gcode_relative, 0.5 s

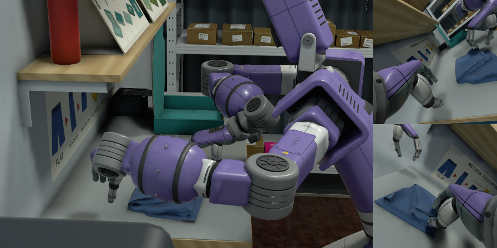R 377 138 67, 27 3 -96, 95 14 27, 25, tips 15 28 124, 21 68 125, 4 68 125, -13 66 122. L 512 368 108, 24 -28 -93, -47 80 -36, 45, tips 15 -17 125, 21 -77 126, 4 -77 126, -13 -77 122. Base. Camera 10 1414 655, 28 -90 -33, -95 -30 1

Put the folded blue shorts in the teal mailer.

T1 G91 G1 X6.2 Y5.7 Z46.7 A-0.7 B5.0 C0.0 S45.0
T1 M100 (thumb) -0.2 -6.9 0.1
T1 M100 (index) 0.0 6.9 0.0
T1 M100 (middle) 0.0 6.6 0.0
T1 M100 (ring) 0.0 7.4 0.1
T2 G91 G1 X0.0 Y0.0 Z0.0 A0.0 B0.0 C0.0 S45.4
